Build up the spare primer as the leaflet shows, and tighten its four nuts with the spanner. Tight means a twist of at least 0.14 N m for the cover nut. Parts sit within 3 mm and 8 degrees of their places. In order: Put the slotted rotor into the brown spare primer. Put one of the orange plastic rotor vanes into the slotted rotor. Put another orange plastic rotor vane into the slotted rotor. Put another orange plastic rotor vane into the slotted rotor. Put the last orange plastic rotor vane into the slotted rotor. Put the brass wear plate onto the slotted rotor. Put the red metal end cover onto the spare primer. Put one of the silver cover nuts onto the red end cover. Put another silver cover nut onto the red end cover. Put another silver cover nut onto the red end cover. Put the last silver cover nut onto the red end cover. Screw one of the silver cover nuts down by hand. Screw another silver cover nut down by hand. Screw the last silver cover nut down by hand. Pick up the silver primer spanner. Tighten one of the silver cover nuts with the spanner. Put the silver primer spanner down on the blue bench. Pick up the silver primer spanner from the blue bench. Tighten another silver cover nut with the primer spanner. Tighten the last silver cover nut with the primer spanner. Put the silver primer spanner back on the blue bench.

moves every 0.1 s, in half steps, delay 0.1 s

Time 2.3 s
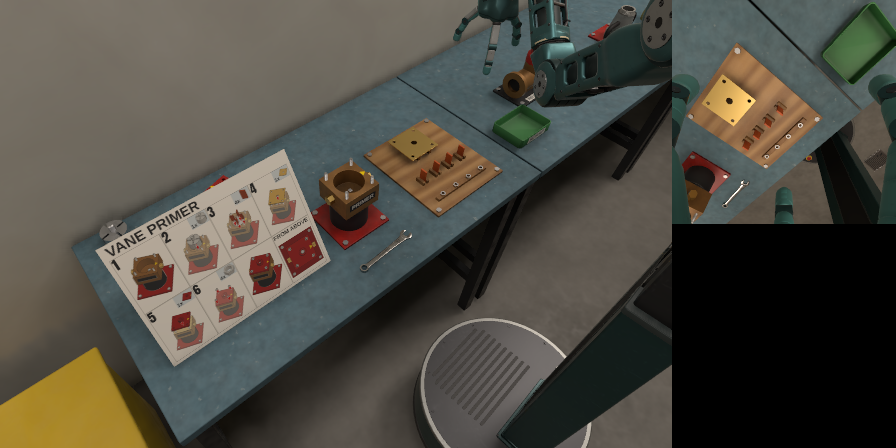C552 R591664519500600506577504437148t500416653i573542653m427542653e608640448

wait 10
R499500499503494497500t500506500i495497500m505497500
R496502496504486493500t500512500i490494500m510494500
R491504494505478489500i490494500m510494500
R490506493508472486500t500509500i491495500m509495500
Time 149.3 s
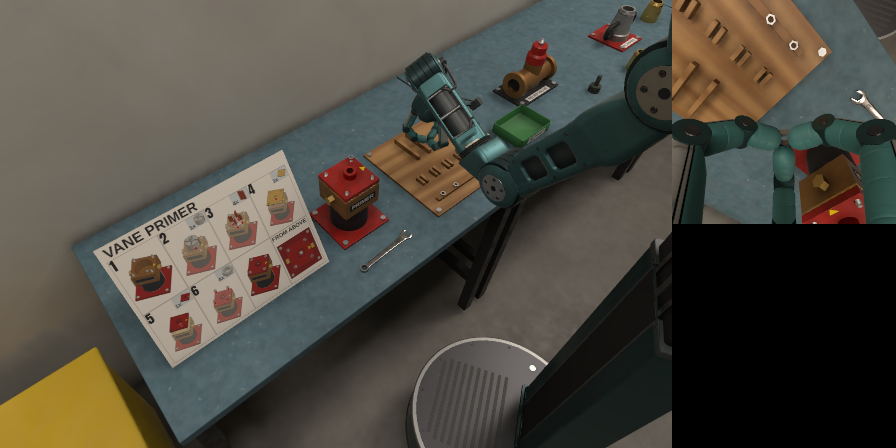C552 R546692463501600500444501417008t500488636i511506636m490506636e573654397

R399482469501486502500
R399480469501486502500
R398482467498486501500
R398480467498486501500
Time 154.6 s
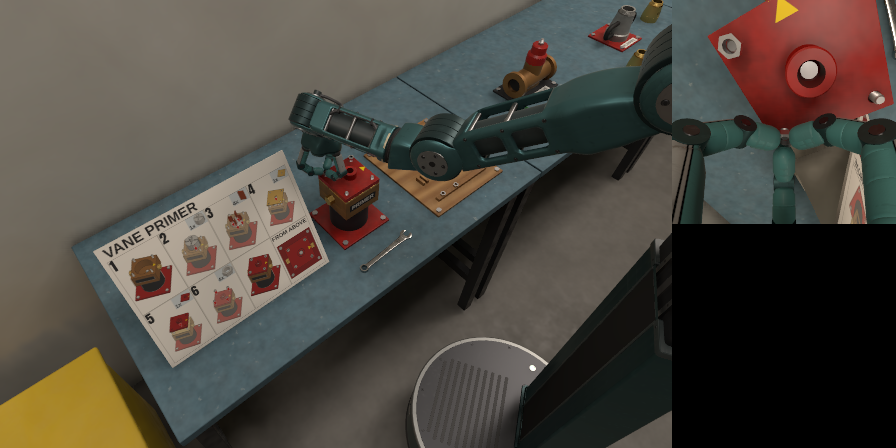C552 R489699445500600500472500404012t500486636i513508636m488507636e541635396

Rt500493500i506503500m494503500
R500500500i504502500
hold
hold
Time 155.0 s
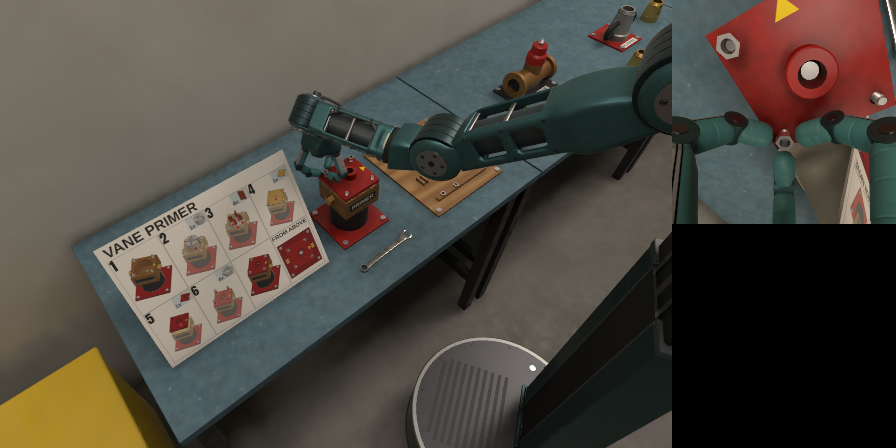C552 R489699445500600500472500404023t500480636i517510636m483510636e541634396

hold
R500498500
R500494500
R499486498
R499478498
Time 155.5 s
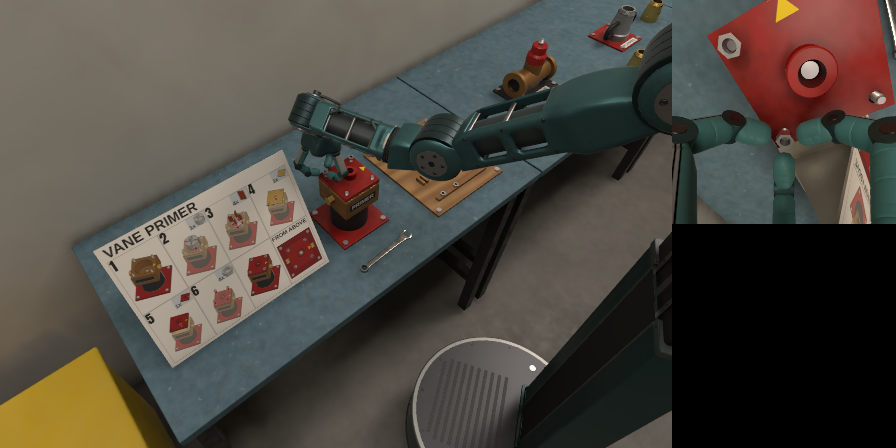C552 R489699445500600500472500404024t500479636i518510636m483510636e541635396

R500472500
R503466501501502502500
R504462500505504509500
R516458503512506515500
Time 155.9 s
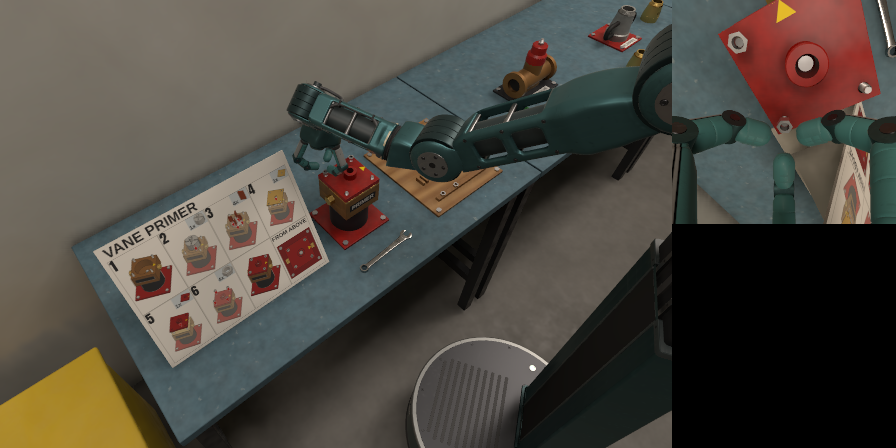C552 R489691445497600502471501404024t500479636i518510636m483510636e543637395

R537452508516510520500
R562456511517512524500
R583480518522514526500
R600502523524514525500
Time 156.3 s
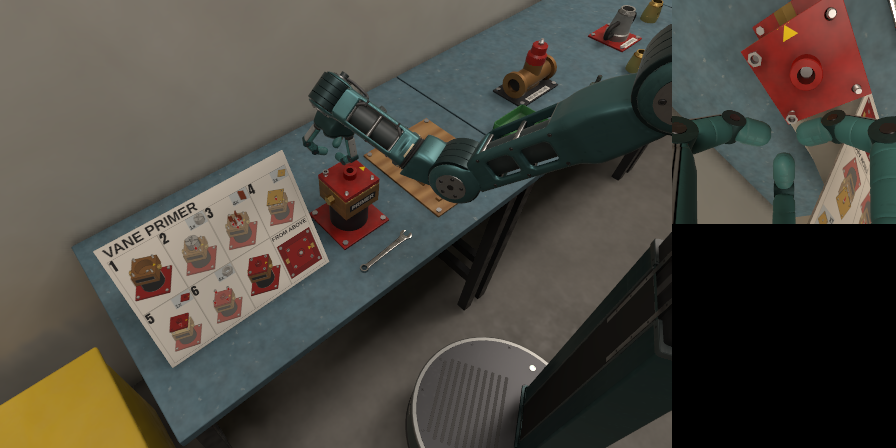C552 R498683447483598514463507407024t500479636i518510636m483510636e558650389

R607514525523516521500
R610516526521516518500
R610518526519516512500
R608518526517518506500
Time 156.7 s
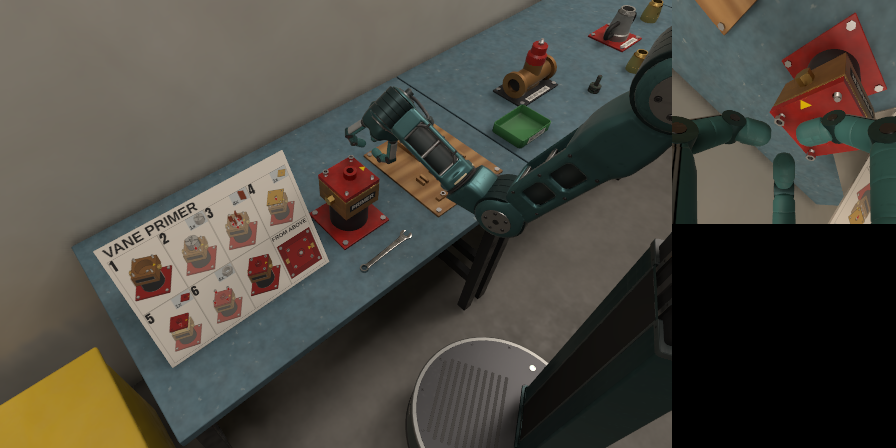C552 R521685453471590532451515414024t500479636i518510636m483510636e579661380

R606516527513518501500
R604518528508518497500
R604522528500518494500
R601528527495518491500
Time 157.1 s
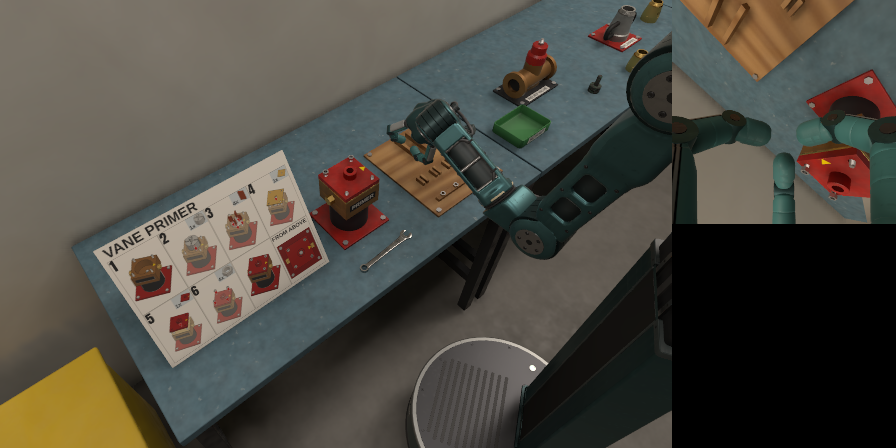C552 R547689460477587543439521423024t500479636i518510636m483510636e590664374

R597538526489518487500
R591552526482518485500
R579568524474516488500
R564582519471516490500
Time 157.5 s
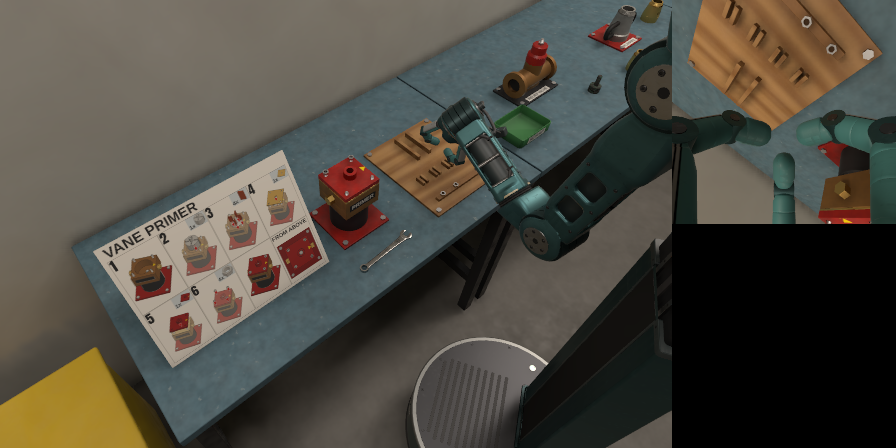C552 R565699465488593535432518429024t500479636i518510636m483510636e591664377

R546588515468516488500
R530588512467514491500
R518582508468512493500
R508570505475510494500
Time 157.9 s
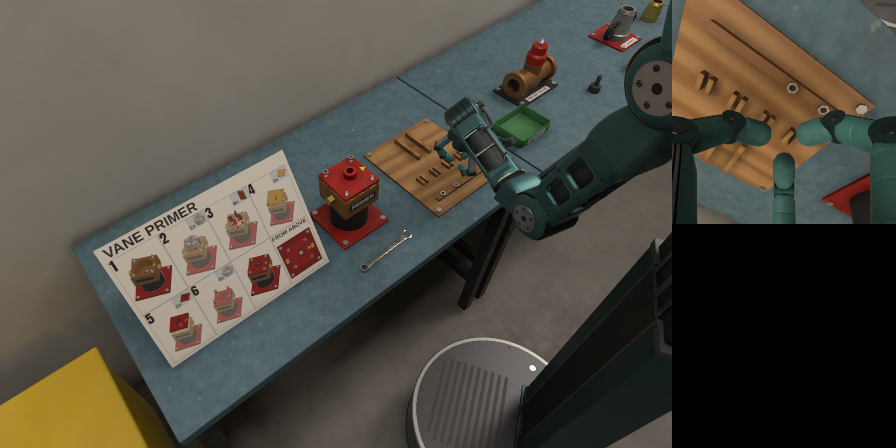C552 R575718467497599512426506433024t500479636i518510636m483510636e588661390

R503552501482508496500
R502534499490504497500
R502516499
R499504498499500498500
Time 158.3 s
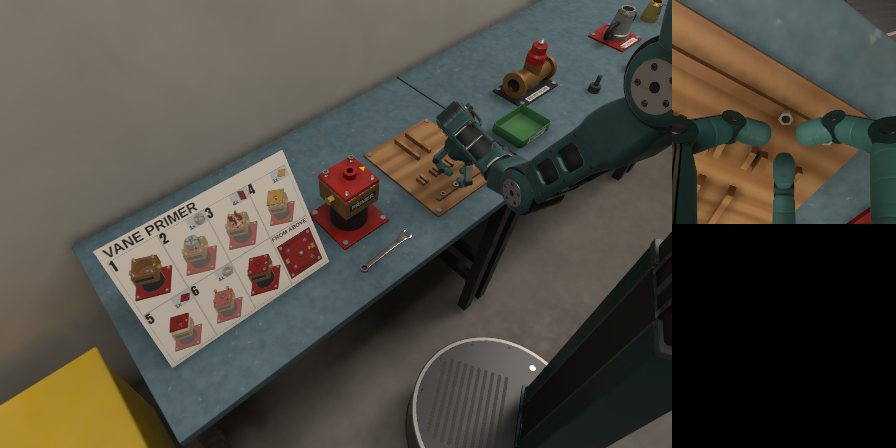C552 R575728468500600500423500436024t500479636i518510636m483510636e586658396

hold
hold
R499514498t500505500i496498500m503498500
R501530497m504498500
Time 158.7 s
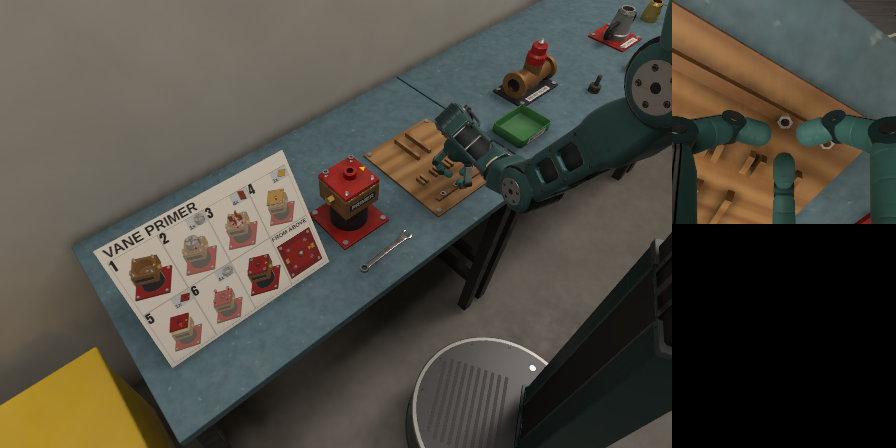C552 R575728467501600500423501436024t500480636i518510636m483510636e585658396

R501534497i496498500
R499526498501502502500t500504500i496498500m504498500
R499514498i496498500m504498500
R500504500500500500500t500503500i496498500m504498500
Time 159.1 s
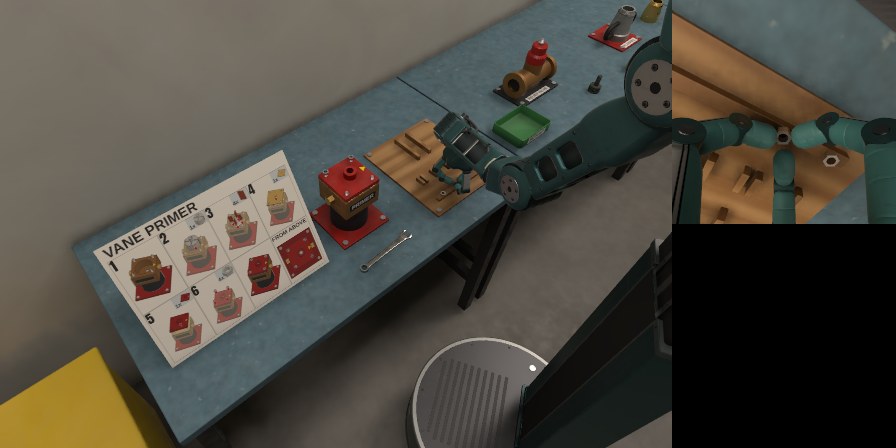C552 R575735467500600500422500437013t500485636i513507636m487507636e585657397

Rt500504500i496498500m504498500
R500500500t500499500i499500500m501500500
Rt500501498i497498497m503498497
Rt500502498i496497496m504498496
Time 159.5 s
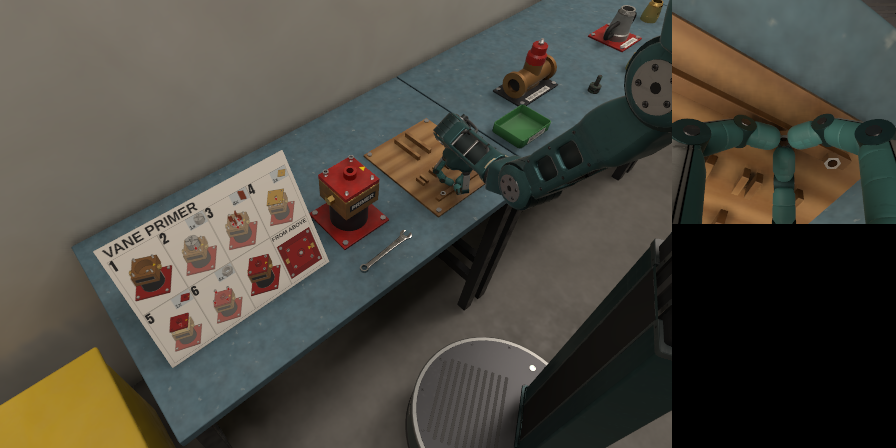C552 R575735467500600500423500437009t500486636i511506637m489506636e585657397

hold
R500498500t500503499m503498498
R500480500500496500500
R497454499500490500500
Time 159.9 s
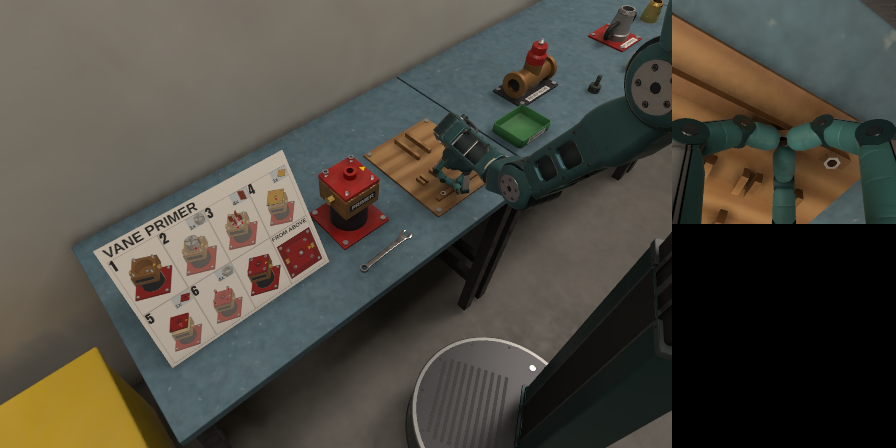C552 R575732467500600500424500435008t500487636i510506636m490506636e585658397

R492424496500478500500
R484404491500468500500
R471398485500462500500
R458400479498462501500
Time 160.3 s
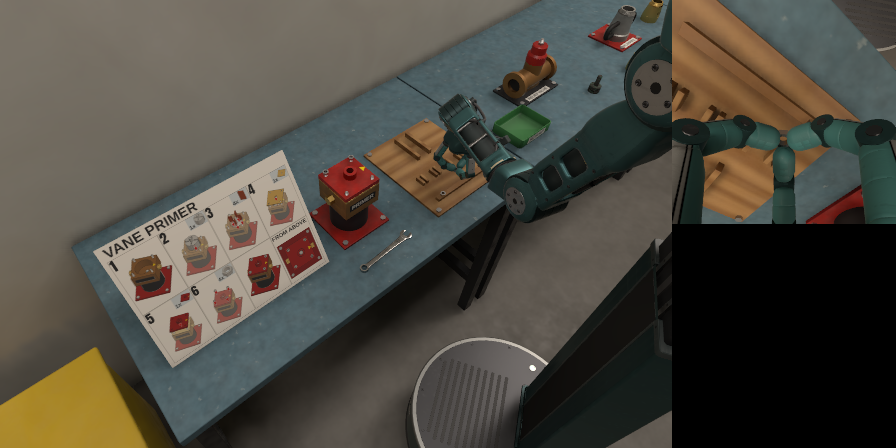C552 R572714465500600501438501421008t500487636i510506636m490506636e587660391

R443410472498462501500
R427422465500460500500
R416438458500460500500
R409450455498462501500
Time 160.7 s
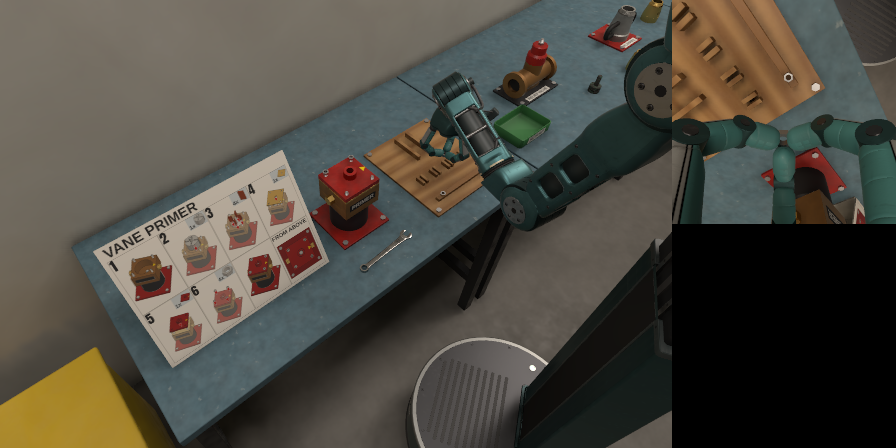C552 R557697458500600501464501407008t500487636i510506636m490506636e584660388

R404462452498462501500
R402470453498462501500
R401476451498462501500
R401476451498462501500
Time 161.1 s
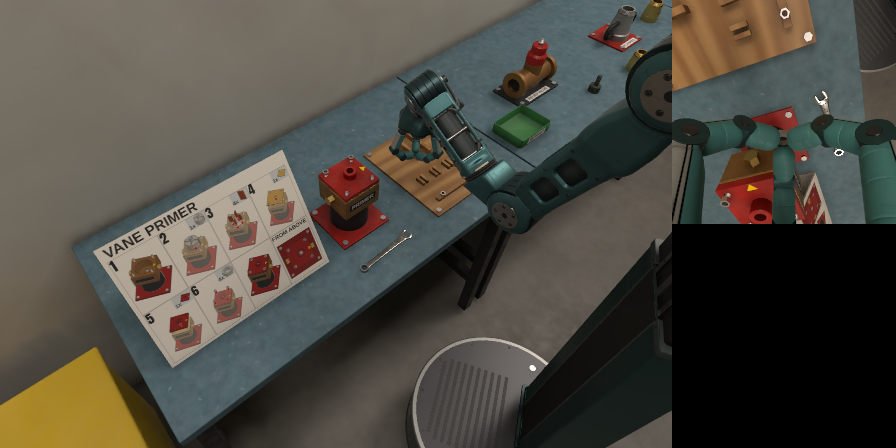C552 R536690447501600500492500400008t500487636i510506636m490506636e577659386

R401476451498460501500
R401478451498460501500
R400480449501462502500
R403490450501462502500
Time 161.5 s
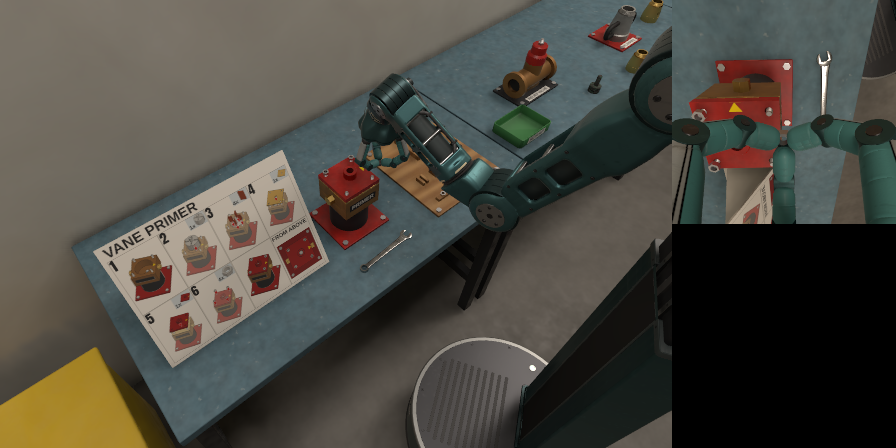C552 R515685436501600500521500402008t500487636i510506636m490506636e567656386

R419522459498464501500
R442554470498466501500
R469558486499476503500
R492546495501486502500
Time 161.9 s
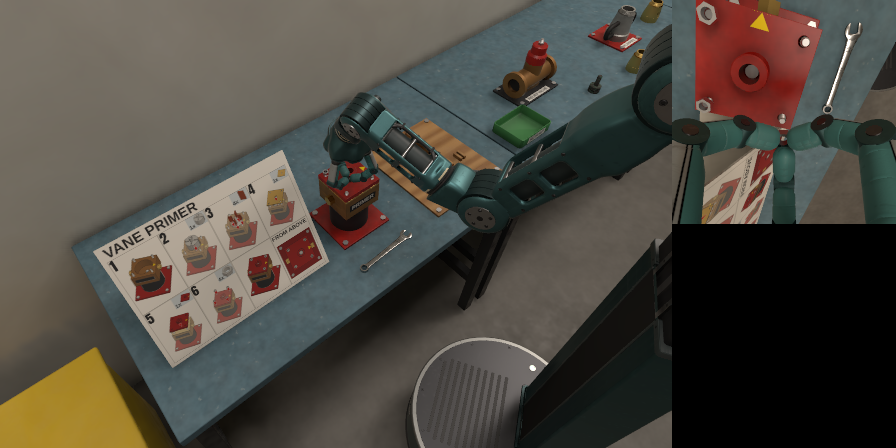C552 R501693430501600500544499410008t500487636i510506636m490506636e563655383

R503526501501494502500
hold
hold
R500500500t500503498i497497498m503497498
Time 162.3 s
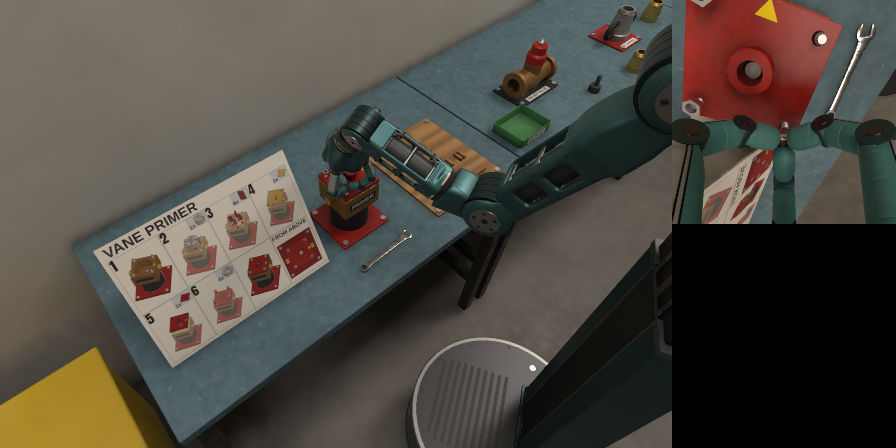C552 R501697430500600500546500411008t500487636i510506636m490506636e565656383

hold
R500504500
R501508497500502500500
R501510497
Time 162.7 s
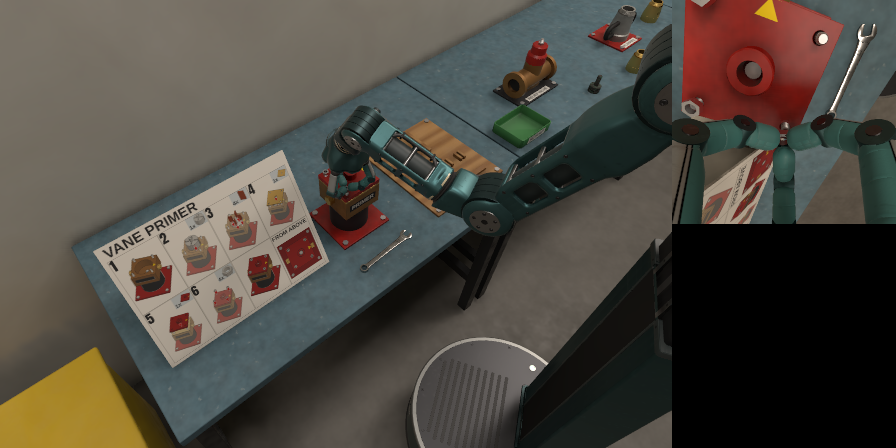C552 R501697429500600500546500411008t500487636i510506636m490506636e565656383

R502510499
R500506500
R498504501
R497504499
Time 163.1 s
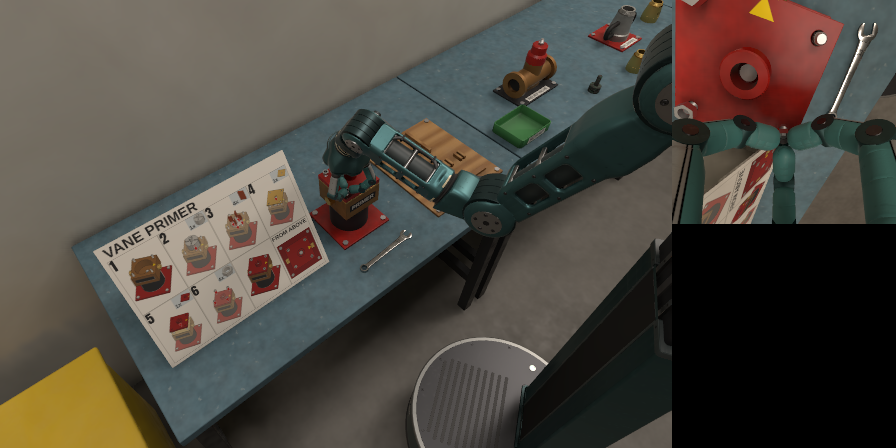C552 R502699429500600500546500411008t500487636i511506636m490506636e565656382

hold
R499506498
R501506497
R502506499
R501506502
R500506500
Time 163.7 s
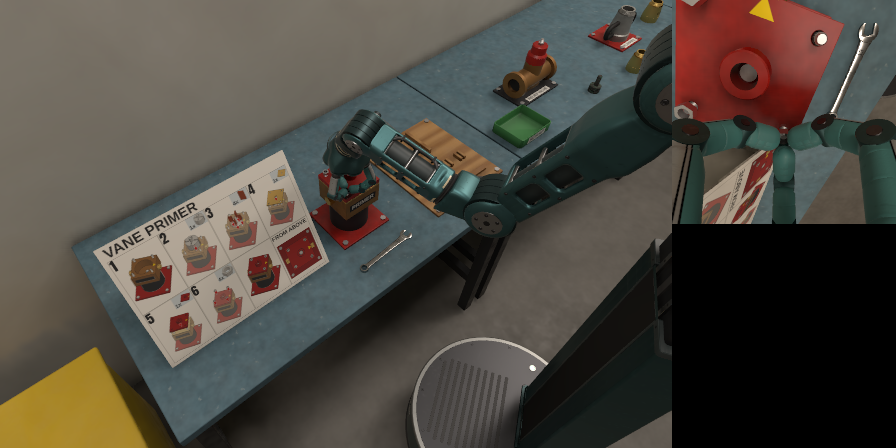C552 R502699429500600500546500411008t500487636i511506636m490506636e566656382

Ri497497498
Ri497497498
Ri497497498
Ri497497498
Ri497497498
R498500501i497497498
Ri497497498
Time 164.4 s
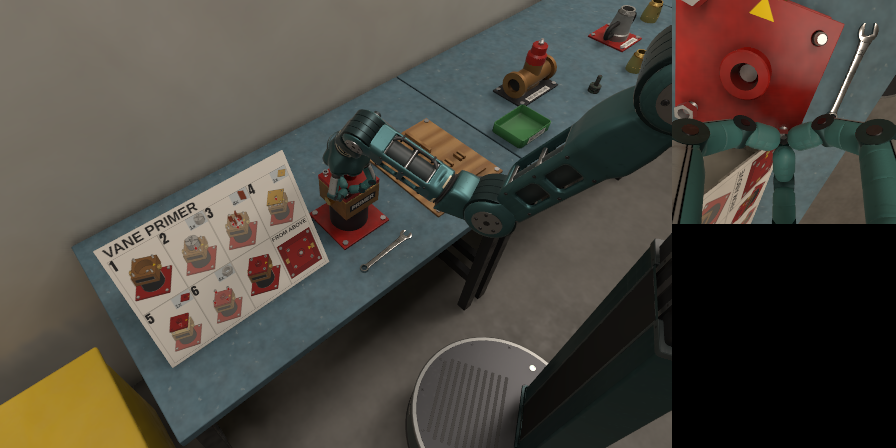C552 R502699429500600500546500411008t500487636i511506636m490506636e565656382

Ri497497498
Ri496496498m504498497
R500500500i496496498
Ri496496498
Ri497497498
Ri497497498
Ri497497498
R500502500t500501499i498498499m502499499
R500506500t500499500i500500501m499500500
R500508500i501501500
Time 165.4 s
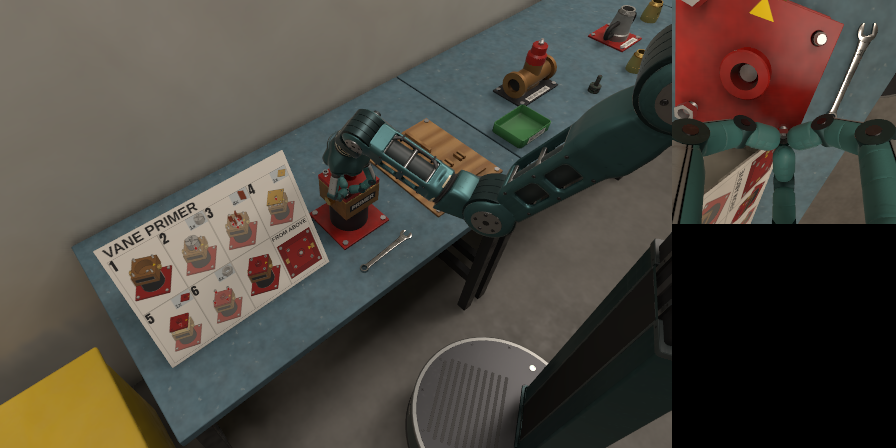C552 R502699429500600500546500411008t500487636i511506636m490506636e565656382

Rt500498500i502501500m498501500
Rt500497500i503502500m497502500
Rt500496500i504502500m496502500
Rt500494500i506503500m494503500
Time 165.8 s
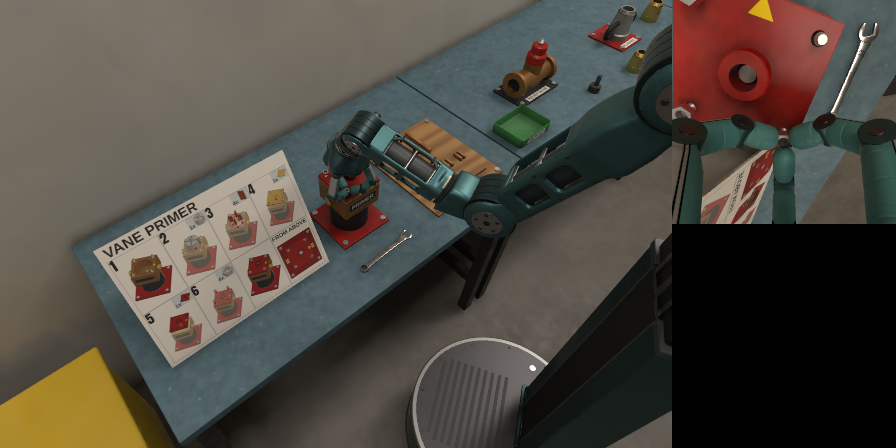C552 R502700429500600500546500411013t500485636i513507636m488507636e566656382

Rt500496501m495503501
hold
hold
hold
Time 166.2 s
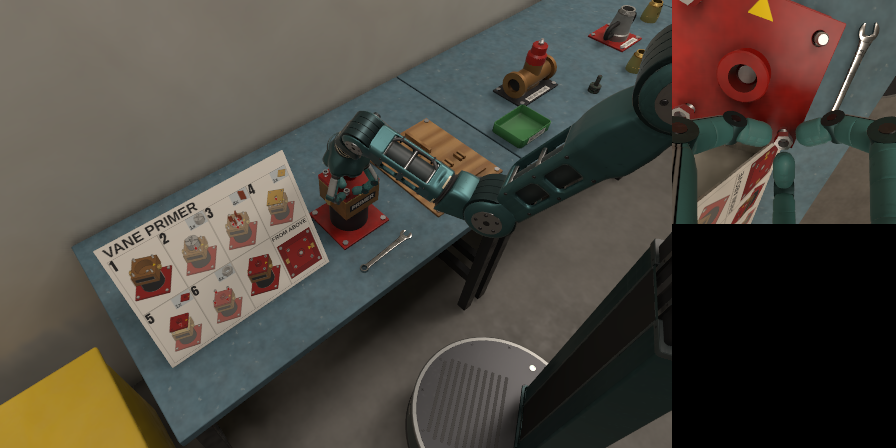C552 R502700429500600500546500411024t500480637i518510636m483510636e566656382

R498498501
R500492500
R499484498
R499476498
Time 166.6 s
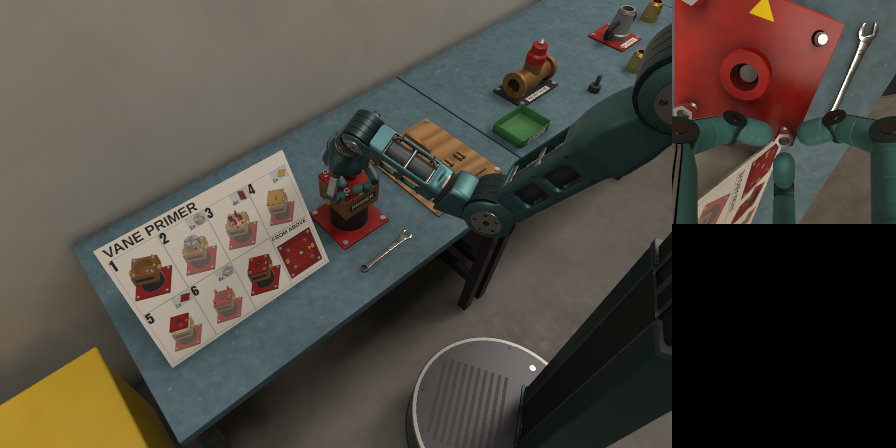C552 R502698429500600500545500411024t500480637i518510636m482510636e565656382

R500468500
R503464503500504500500
R508462505500512500500
R528468513500522500500
